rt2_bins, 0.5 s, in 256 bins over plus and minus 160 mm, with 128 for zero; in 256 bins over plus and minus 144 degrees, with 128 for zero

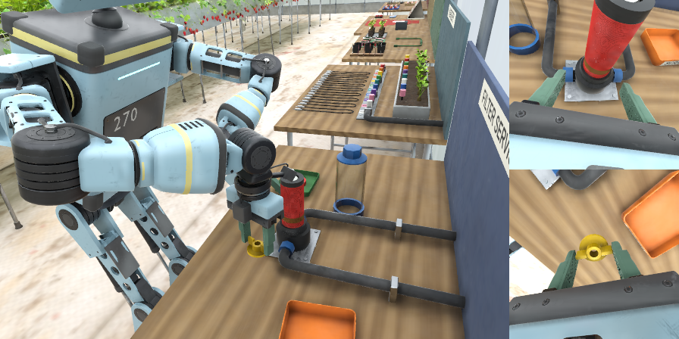R 525 -222 161, -1 -1 -100, 92 -38 0, 53. L 478 0 123, 78 -19 -60, -22 -97 1, 84. Base. Camera 764 -762 648, -35 81 -47, 93 36 -7

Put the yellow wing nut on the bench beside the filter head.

0 127 126 40 128 127 100 150 128 125 126 129 127 128 60 128 128 128
